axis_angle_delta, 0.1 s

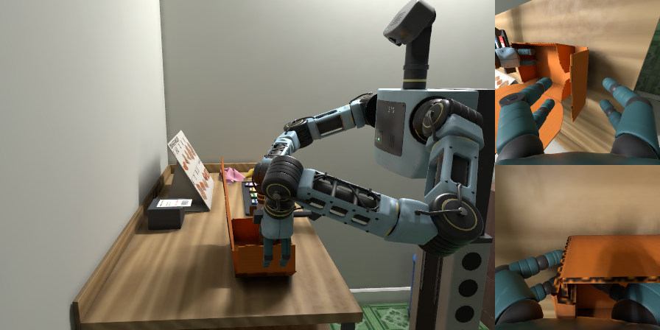R 461 -33 -4, 0 1 -100, -3 100 1, 28, tips 19 -22 109, 19 22 109, -19 22 109, -19 -22 109. L 473 276 129, 2 -55 -84, -2 84 -55, 71, tips 19 44 131, 19 -44 131, -19 -44 131, -19 43 131. Base. Camera 555 1059 490, -3 -98 -22, -100 3 -1

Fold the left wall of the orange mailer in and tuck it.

right position: -0.1 -0.1 -1.4; rotation: -0.94 0.31 -0.13 0.9; gripper: 3.7; thumb: 0.0 0.0 -0.1; index: 0.0 0.9 0.6; middle: 0.0 0.4 0.4; ring: 0.0 0.0 0.0
left position: -2.0 4.0 -3.6; rotation: 0.19 0.93 -0.31 0.5; gripper: 7.1; thumb: 0.0 0.0 0.0; index: 0.0 -0.1 0.0; middle: 0.0 0.0 0.0; ring: 0.0 0.0 0.0
base: 0.0 0.0 0.0
